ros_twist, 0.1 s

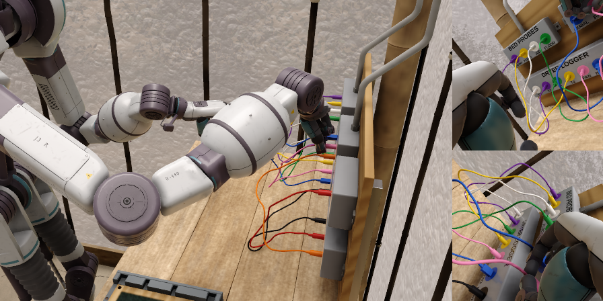R 816 -27 262, 40 -8 -91, 27 96 3, 0, tips 28 49 132, 29 68 134, 8 56 79. L 563 160 183, 48 14 -87, -83 -24 -50, 21, tips 24 -29 133, 25 -88 135, 9 -54 93. Base. Camera 572 -1039 872, -1 85 -52, 100 2 0

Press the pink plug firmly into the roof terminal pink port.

right_twist: {linear: {x: -0.001, y: -0.004, z: -0.014}, angular: {x: 0.00, y: 0.00, z: 0.00}}
right_gripper: {position: 0.001}
right_thumb: {thumb_x: 0.000, thumb_y: 0.000, thumb_z: 0.000}
right_index: {index_x: 0.000, index_y: 0.000, index_z: 0.000}
right_middle: {middle_x: 0.000, middle_y: 0.000, middle_z: 0.000}
left_twist: {linear: {x: 0.000, y: 0.005, z: -0.002}, angular: {x: 0.00, y: 0.00, z: 0.00}}
left_gripper: {position: 0.022}
left_thumb: {thumb_x: 0.000, thumb_y: 0.000, thumb_z: 0.000}
left_index: {index_x: 0.000, index_y: 0.000, index_z: 0.000}
left_middle: {middle_x: 0.000, middle_y: 0.000, middle_z: 0.000}
cmd_vel: {linear: {x: 0.000, y: 0.000}, angular: {z: 0.00}}
